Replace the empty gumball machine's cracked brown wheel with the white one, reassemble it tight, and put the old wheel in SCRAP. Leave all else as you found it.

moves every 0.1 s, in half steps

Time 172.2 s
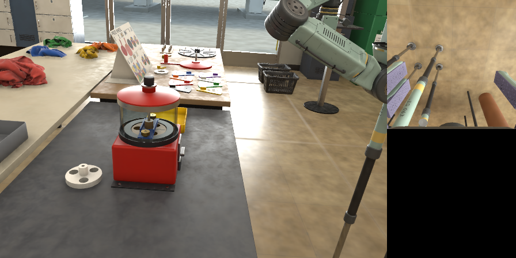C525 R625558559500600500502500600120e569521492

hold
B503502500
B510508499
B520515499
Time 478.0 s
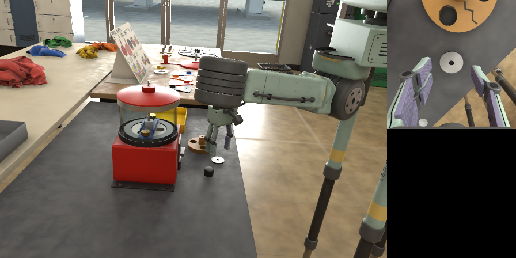C525 R530626489500600500582500557059e516544402

R500528500
R500528500
R500524500
R500518500
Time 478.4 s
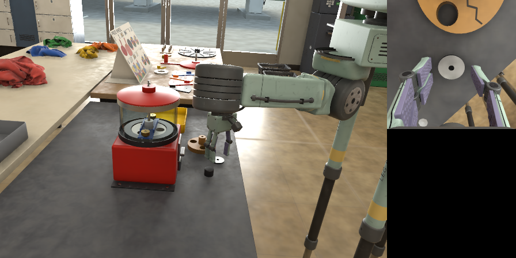C525 R530631489500600500582500557059e515548403

R500514500
R500512500500500500460
R500508500502500501460
R500504500502500501460
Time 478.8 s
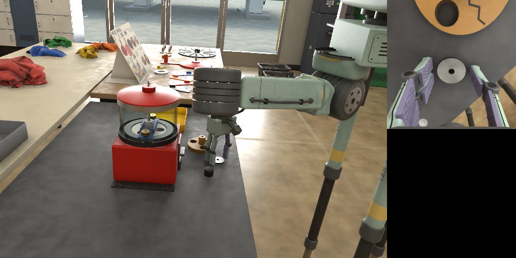C525 R530634489500600500582500557053e515549403

R500500500500500500460
R500500500498500499460
R500500500500500500490
R500500500500500500490
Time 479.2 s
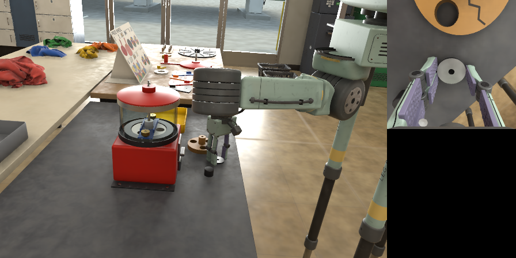C525 R530634489500600500582500557042e515549403

R500500500500500500490
hold
hold
hold
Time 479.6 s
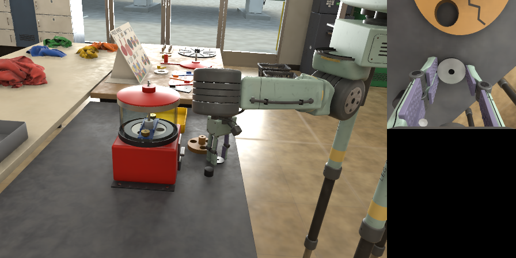C525 R530634489500600500582500557042e515549403

R500484500e503484499
R498464499e507474494
R494436498500498500500e513462488
R489414496500494500500e521454480
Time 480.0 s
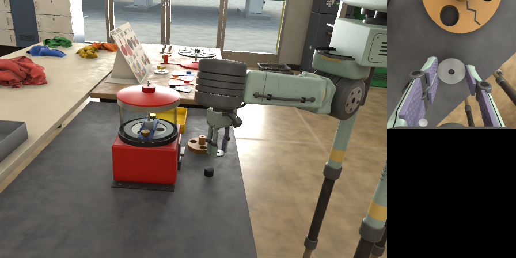C525 R529625489500600500581500558042e516545402

R477394493500488500500e528446478
R466384489500482500500e533446474
R456382485498474499500e533448476
R453382484499468497500e530458477
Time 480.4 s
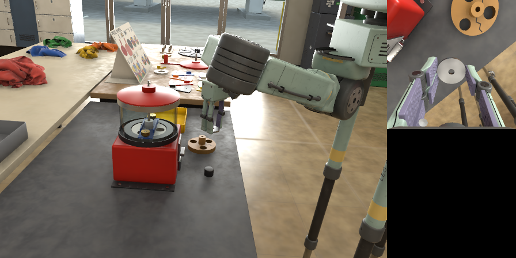C525 R522601486500600500572500570042e523534397

R450384485501466498500e517486485
R448386484500466500500e514484492
R444384483500464500500e518466498
R441388481498464499500e522448504
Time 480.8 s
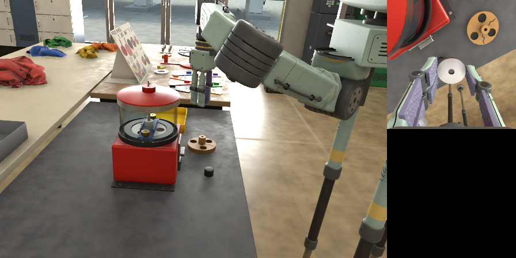C525 R511577483500600501553499585042e527529394

R433392479498464499500
R428400476499464502500
R422418474499468502500
R414438473499470502500
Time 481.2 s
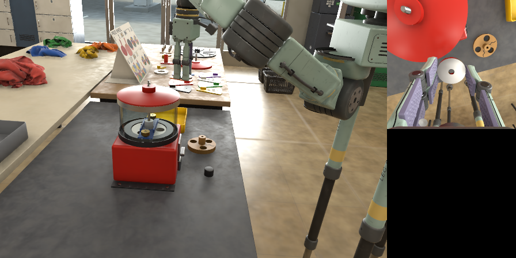C525 R496558478500600500531500595042e530520397

R408464471500476500500e495486519
R406486470500482500500e489496517
R413500471499488502500e485504516
R430512477499494502500e484510513
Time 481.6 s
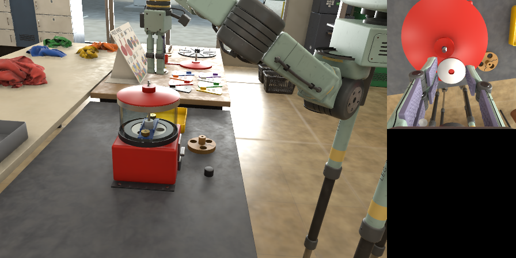C525 R478555472501600500520499598042e527519401

R453520484
R477524493499498502500
R493518497
hold
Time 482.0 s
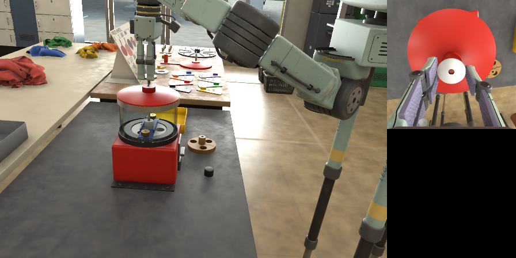C525 R473559471500600500518500598042e526521401

hold
hold
R499508502
R499518502
R500526500
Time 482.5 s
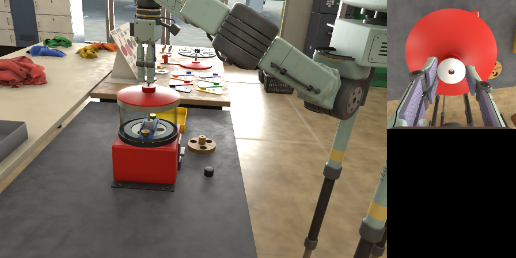C525 R473561471500600500518500598042e525522401

R500524500
R500520500
R500514500
R500508500
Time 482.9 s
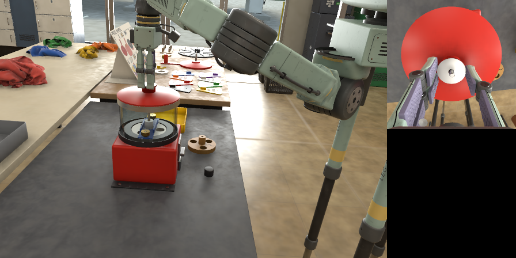C525 R473565471500600500518500598042e525524400

hold
hold
R500500500500500500518
hold
hold
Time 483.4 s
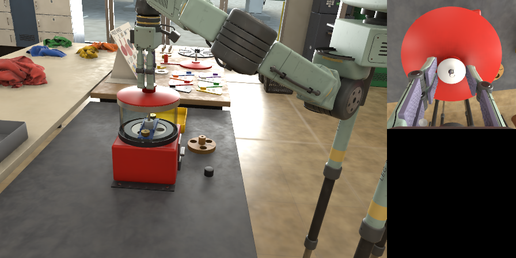C525 R473565471500600500518500598044e525524400

R500496500
R500484500
R502470501500500500486
R513466499e510478502
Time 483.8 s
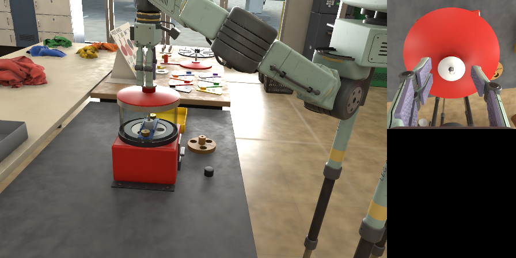C525 R473562471500600500518500598060e525523400

R529468498e517478494
R553480495e526484476
R578494493e533490464
R589512491e538496457
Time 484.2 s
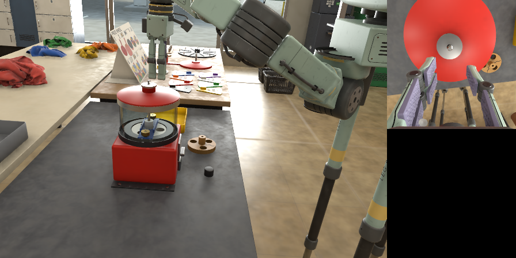C525 R483558470500600500518500598046e530520396

R593532491500498500500e537506454
R586558493e533516455
R586582493501496498500e528526455
R578598493e520534459
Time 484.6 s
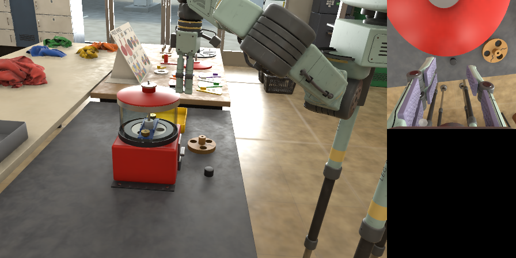C525 R502569469499600500517500599046e537522386

R569606494501496498500e514538465
R560610495e508538473
R555614496501498498500e504540478
R545618496501498498500e498542484
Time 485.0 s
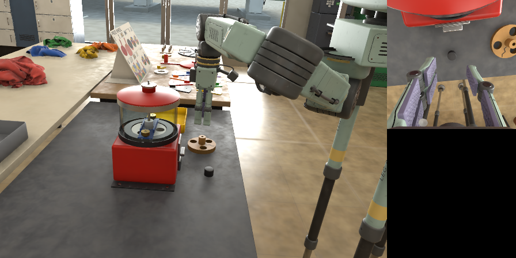C525 R515592467499600500515500599046e539530380

R536620497e491544490
R524610499500498500500e485542494
R517598500500498500500e483538500
R509570499
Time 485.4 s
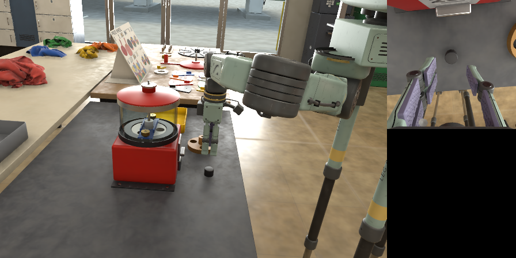C525 R520615467500600500513500599046e536539379

R504546500
R500522500
hold
hold
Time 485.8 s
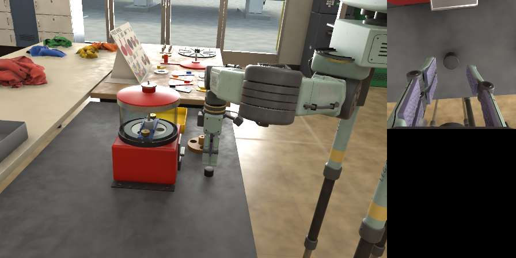C525 R521621467500600500513500599046e535542380

hold
R498514499
R498528499
R500538500
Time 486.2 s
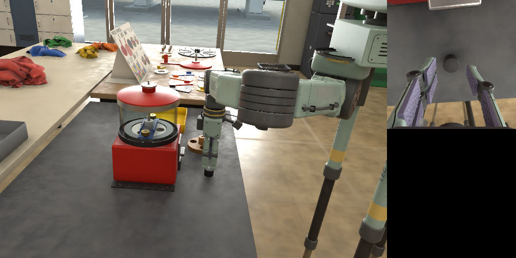C525 R521625467500600500513500599046e535543380

R500538500
R500534500
R500526500
R501518498
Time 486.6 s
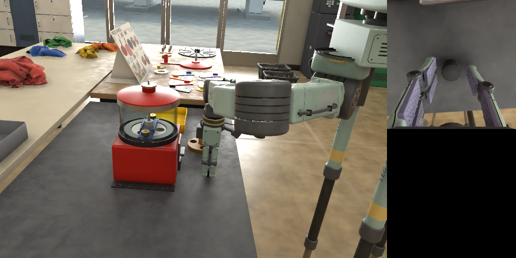C525 R521632467500600500513500599046e533548380

R500514500500500500460
R500508500500500500460
R500504500500500500460
R500502500500500500460
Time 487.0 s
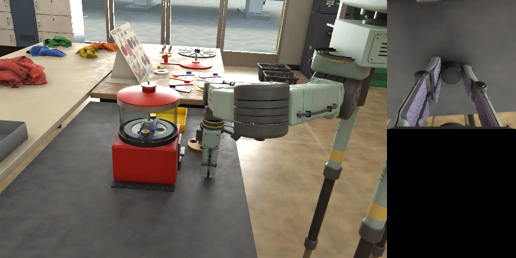C525 R521633467500600500513500599029e533549380

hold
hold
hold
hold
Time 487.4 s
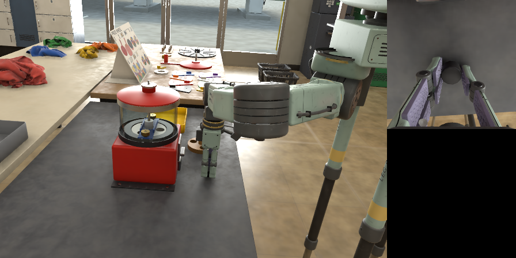C525 R521633467500600500513500599028e533549380

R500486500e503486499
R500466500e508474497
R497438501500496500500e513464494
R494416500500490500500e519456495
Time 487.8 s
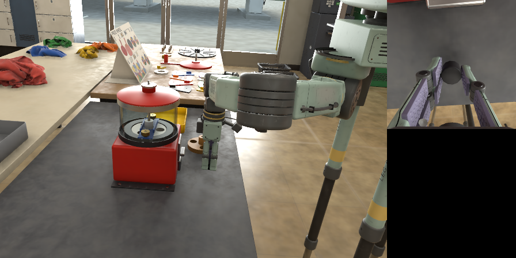C525 R521624467500600500511500599029e534545380

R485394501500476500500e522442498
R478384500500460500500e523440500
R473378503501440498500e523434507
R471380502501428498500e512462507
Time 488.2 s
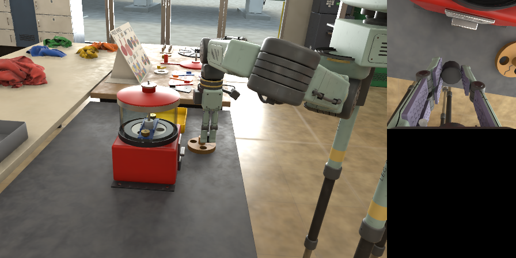C525 R516600467500600500478500598028e539532380

R469380503500424500500e501478509
R467380502500420500500e495482513
R464384503498420499500e494468521
R458386503499420497500e492464527
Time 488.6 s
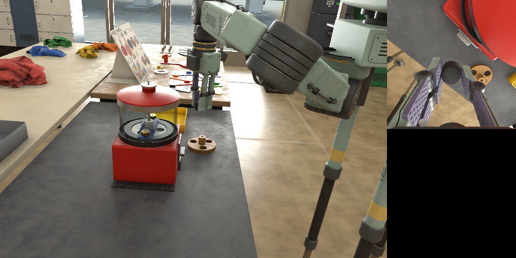C525 R509576468500600500430500571028e539527382

R447390505500422500500e493454534
R436398505500422500500e483464538
R427420506500428500500e480468541
R418444507500438500500
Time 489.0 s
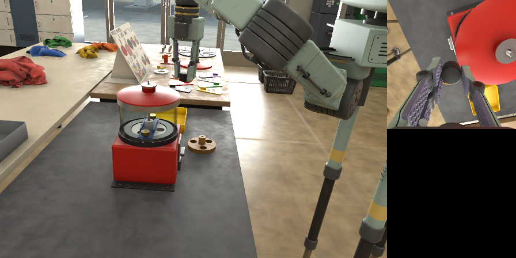C525 R496557469501600501404501527028e536519390

R409470508499450502500
R405488508499460502500
R412504507499472502500
R426512503499484502500
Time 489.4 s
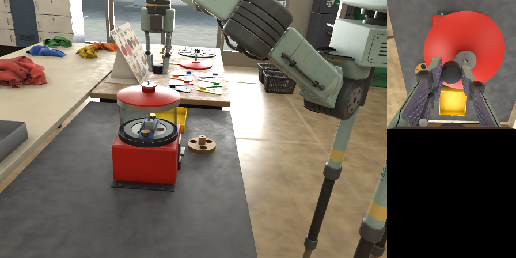C525 R478555471501600500400501502028e530516399

R452520503499492502500
R476524501
hold
R498508499
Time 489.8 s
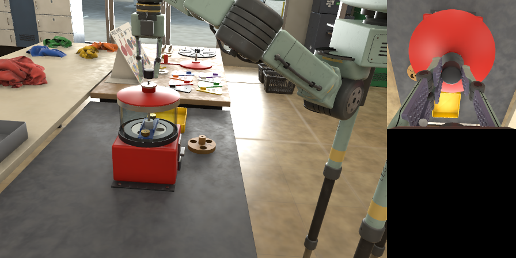C525 R473558471500600500400500499028e527519402

hold
hold
hold
hold
R500508500e503496497
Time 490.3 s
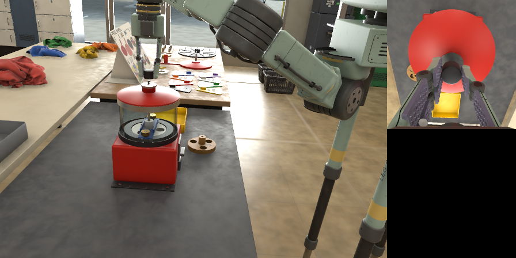C525 R473558471500600500400500499028e527519402

R500518500
R500520500
R500516500
R500508500
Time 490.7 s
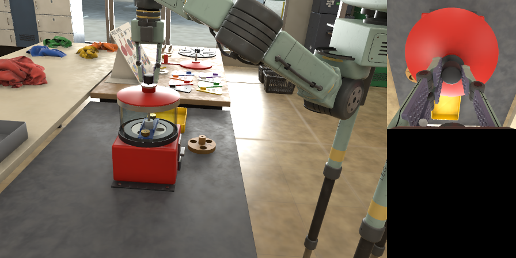C525 R473562471500600500400500499028e527519401

hold
hold
hold
R501502498500510500500
R501502498500546500500
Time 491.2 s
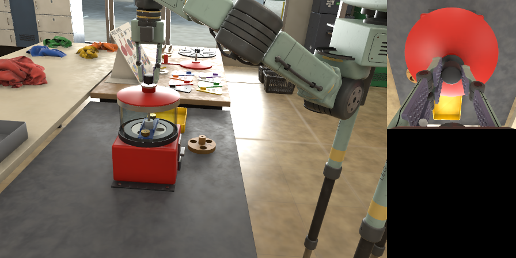C525 R473562471500600500400500505028e527520401

R501502498500586500500e485528499
R500502500500608500500
R500502500500614500500e486532497
R501502498500616500500
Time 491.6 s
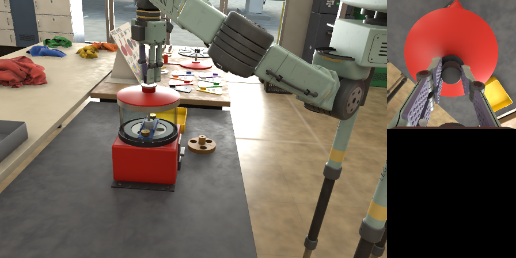C525 R473562471500600500430500572028e524526401

R501502498500614500500
R501502498500616500500e489524500
R501502498500614500500e501500498
R501502498500612500500e501502498
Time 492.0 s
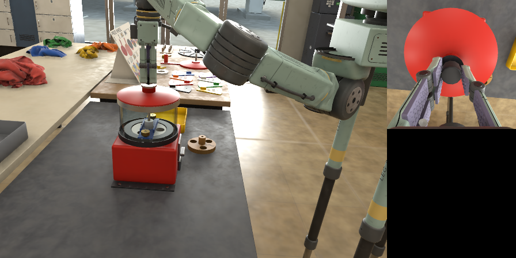C525 R473562471500600500504500600028e522530401

R501502498500614500500e501500498
R501502498500614500500e501500498
R501502498500614500500e501502498
R501502498500614500500e503498497
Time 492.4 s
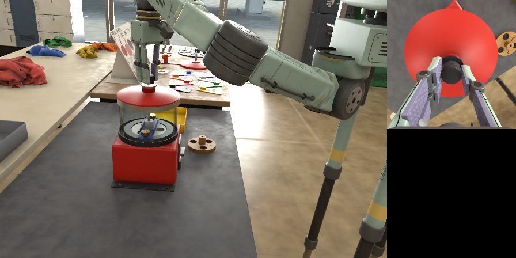C525 R473562471500600500576500565028e522530401

R501502498500612500500e501504498
R501502498500612500500e501502496
R501502498500614500500e501500498
R501502498500616500500e499506497
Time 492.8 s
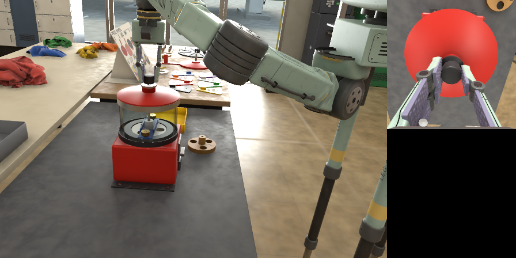C525 R473562471500600500600500491028e522530401

R501502498500612500500e501500498
R501502498500612500500e501502498
R501502498500612500500e503496499
R499502497500616500500e503498499
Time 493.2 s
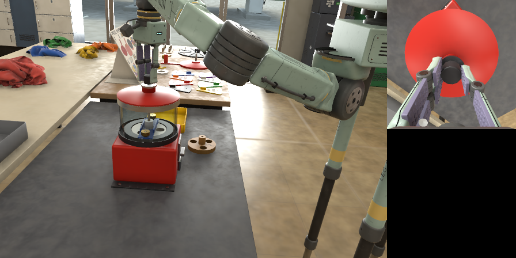C525 R473562471500600500570500429028e522530400

R501502498500614500500e496510499
R501500498500612500500e500500500
R501500498500612500500e500500500
R501500498500612500500e493514502
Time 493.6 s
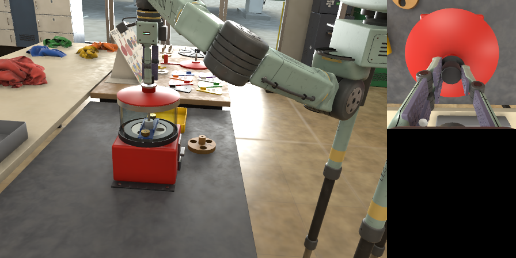C525 R473562471500600500497500400028e522530400

R499500497500606500500e493510502
R500500500500568500500e503494499
R500500500500518500510e509480499
R500500500500458500508
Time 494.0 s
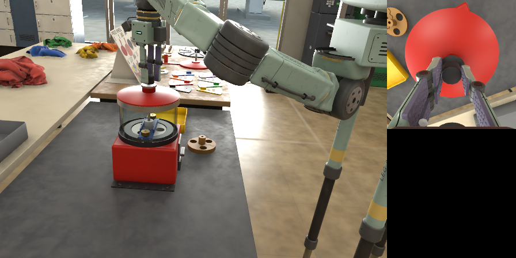C525 R473562471500600500454500411030e522530400

R500500500500414500500e515470499
R500500500500392500500
R498500499500386500500e519462501
R500500500500388500500
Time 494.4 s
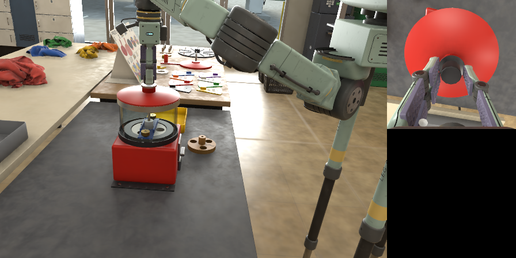C525 R473562471500600500527500404036e525523400

R500498500500388500500e506486500
R500500500500386500500
R500500500500386500500e498506499
R500500500500388500500
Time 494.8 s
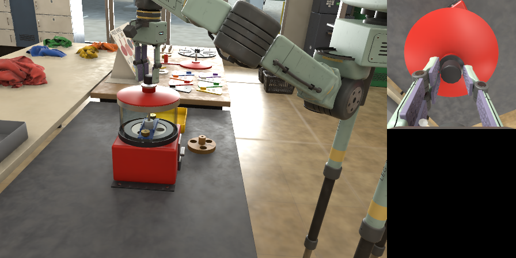C525 R473562471500600500588500453036e526521400

R500500500500386500500e500502500
R500500500500388500500
R502500501500386500500e498504499
R500500500500386500500
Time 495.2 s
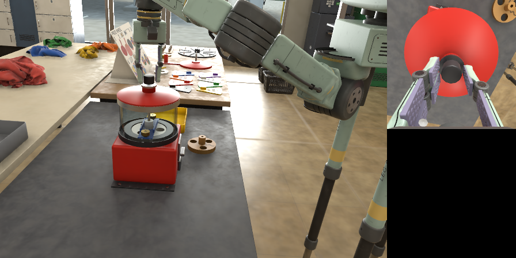C525 R473562471500600500595500532036e526521401

R500500500500388500500e496506499
R500500500500388500500
R500500500502388501500e503498499
R498500499500386500500e500502500
